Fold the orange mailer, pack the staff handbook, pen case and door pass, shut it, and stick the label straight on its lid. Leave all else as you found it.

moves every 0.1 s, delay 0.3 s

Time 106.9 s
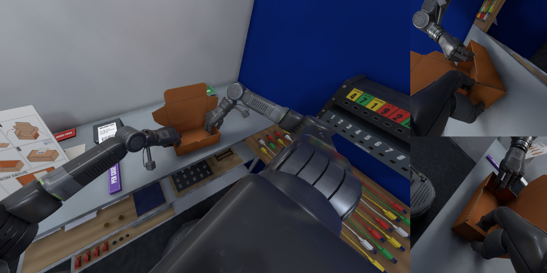C551 R511632365500600508409503458006t514534624i524555625m506555624r490544555l478541551e588587323 L464631343494594533411510455004t515462622i523443624m506442624r490456556l478458551e403579253 E458549

L498504502487500494500t500495499m500504498
L498508501490500495500t500493499m500505499
L498511500494499497500i500503499m500504499
L497513499i500502499m500503500
L497515499m500502500
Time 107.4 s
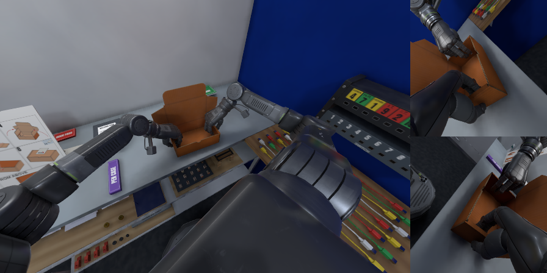C551 R511632365500600508409503458006t514534624i523555625m506555624r490544555l478541551e588587324 L464632344497599510412502452007t515465623i523443625m506444623r490456555l478458551e410577260 E458549

L496516499t502491497m500501500
L496515499497500499500
L496515499
hold
Lt501491498
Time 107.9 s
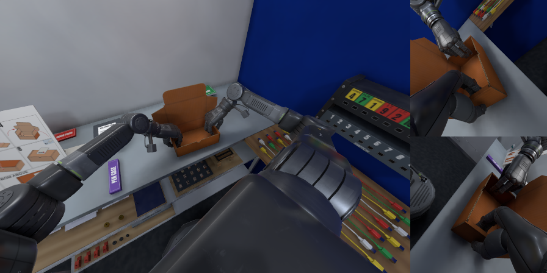C551 R511632366500600508409503458006t513534624i523555625m506555624r490544555l478541551e587587324 L465632344498600509412502452006t514466624i523445624m506445624r490456554l478458551e411578261 E458549

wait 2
R497501499 L493508497
R492501497 L489502495e493497496
R481501493499499500500t502509497 L479500490498498499500
R469501488i500498499 L468500484499497499500i500502500m499504499
R458501482499498499500 L458500478499497499500t502492498
R453501480500497500500 L453500475499497499500
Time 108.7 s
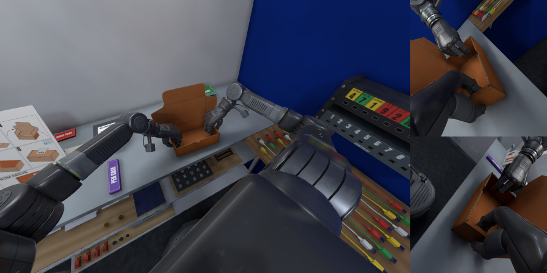C551 R509632364500600508409503458006t513534624i523555625m506555624r490544555l478541551e586588324 L463632342497600508412502452006t514465624i523444624m506443624r490456555l478458551e408576258 E458549

R451501480500497500500 L451500475499496499500i499503499m500506498e470500470
R454501481499498500500t501509498 L454500476500496500500t502492498e473498471
R460501483499498500500i499499499 L461500479500497500500e478499474
R469501487 L469500483e484500480
R480501492499499500500 L480500489499499500500
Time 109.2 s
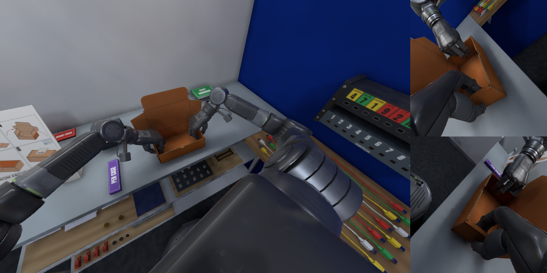C551 R486632355500600508412504453006t514534624i524555624m506555624r490544555l478541551e571598329 L440632331498600507415502447006t514465624i523444624m506443625r490456555l478458551e393577244 E458549

R489501495 L488501493
R495501497 L494501496500499500500
hold
hold
hold
